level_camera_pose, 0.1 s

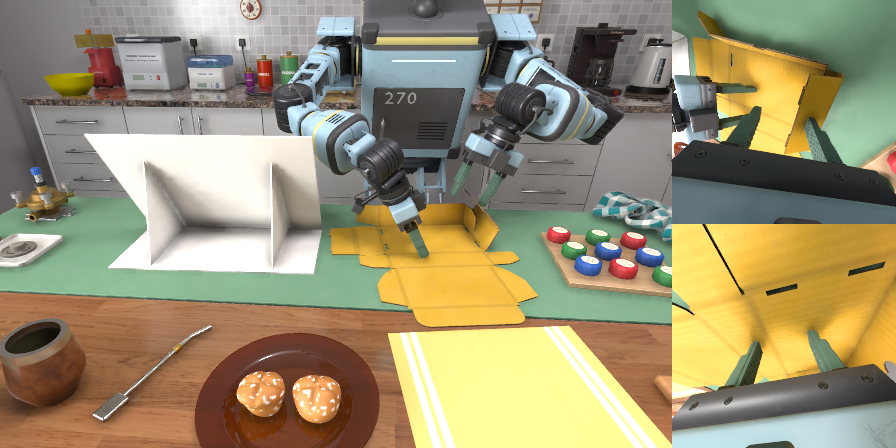R 178 424 763, 44 90 2, -5 0 100, 64. L 292 334 815, -36 93 -3, 93 36 4, 62. Base. Camera 442, 0 44 90, 100 0 0
R545606441544590502495500600064 L573583454464593497593536504062 B500500500

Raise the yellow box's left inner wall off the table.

R545610441544590501496501600064 L566584453454589497588546504062
